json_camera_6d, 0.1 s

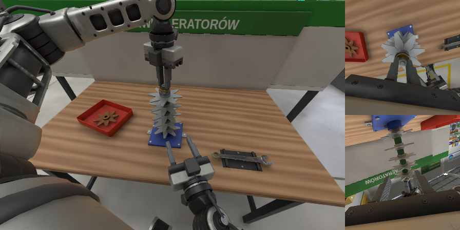R 20 90 406, -28 -65 70, -96 19 -21, 57. L -28 -108 442, 0 73 69, 81 41 -43, 18. Base. Head 27 43. Camera 499, 0 -73 -68
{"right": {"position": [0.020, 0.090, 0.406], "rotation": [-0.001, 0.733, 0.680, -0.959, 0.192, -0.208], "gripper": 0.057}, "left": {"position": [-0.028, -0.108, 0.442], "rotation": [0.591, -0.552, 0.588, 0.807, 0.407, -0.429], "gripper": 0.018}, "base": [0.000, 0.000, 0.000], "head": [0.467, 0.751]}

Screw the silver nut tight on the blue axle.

{"right": {"position": [0.020, 0.090, 0.405], "rotation": [-0.002, 0.732, 0.682, -0.959, 0.192, -0.208], "gripper": 0.057}, "left": {"position": [-0.028, -0.107, 0.442], "rotation": [0.639, -0.527, 0.561, 0.769, 0.439, -0.464], "gripper": 0.000}, "base": [0.000, 0.000, 0.000], "head": [0.467, 0.751]}
